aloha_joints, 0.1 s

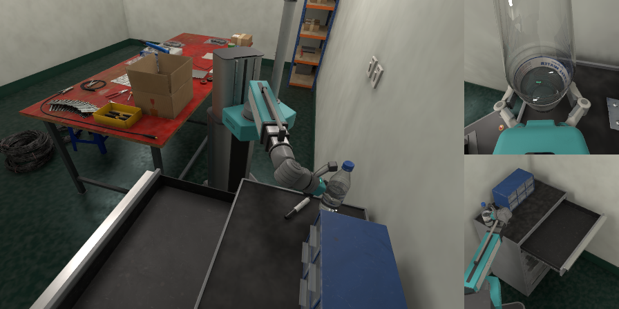R joints 25 38 32 64 -86 -88, 635 -76 189, 44 79 -43, 88 -48 0, 70. Torso joints 626. Camera 925 -670 774, -66 41 -63, 48 87 6
[0.430, 0.038, 0.032, 1.121, -1.504, -1.536, 1.00, 0.626]

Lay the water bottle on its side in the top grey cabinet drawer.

[0.414, 0.039, 0.033, 1.120, -1.490, -1.530, 1.00, 0.626]
